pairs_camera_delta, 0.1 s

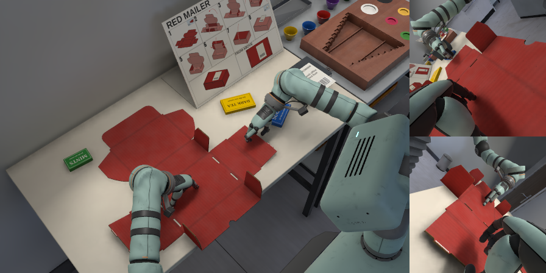R 156 6 1359, -13 68 72, -78 38 -49, 25, tips 13 13 90, 13 65 91, 5 37 62. L -57 170 1254, 1 60 80, -74 55 -39, 60, tips 13 10 103, 13 -87 104, 5 -37 62. Base. Camera 1116, -1 -60 -80

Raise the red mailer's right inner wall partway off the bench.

R: position x=+0 y=+2 z=+5 rotation rx=+0.1 ry=+0.2 rz=+0.0 grip=+1 thumb thumb_x=+0 thumb_y=+0 thumb_z=+0 index index_x=+0 index_y=+0 index_z=+0 middle middle_x=-1 middle_y=+0 middle_z=+0 | L: position x=-1 y=+7 z=+8 rotation rx=-0.4 ry=-0.1 rz=+0.1 grip=-15 thumb thumb_x=+2 thumb_y=-3 thumb_z=+1 index index_x=+2 index_y=+1 index_z=+0 middle middle_x=+0 middle_y=+0 middle_z=+0 | base forward=+0 left=+0 turn_left=+0.0
